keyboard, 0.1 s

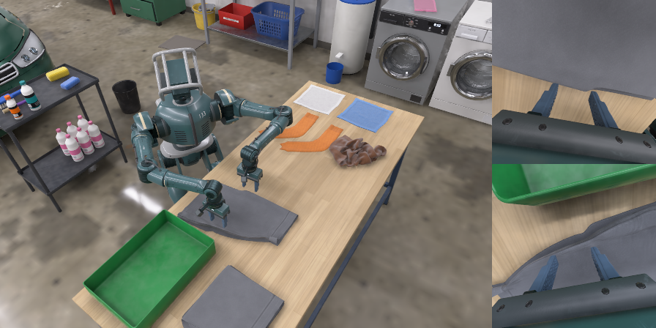R -177 1279 969, 0 100 0, -82 1 57, 59. L -36 1266 1157, -1 100 0, -87 -1 50, 55. Base. Camera 1350, -3 69 72, 100 4 0

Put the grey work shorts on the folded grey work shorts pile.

R> d2 f4 L> a2 f7 s1
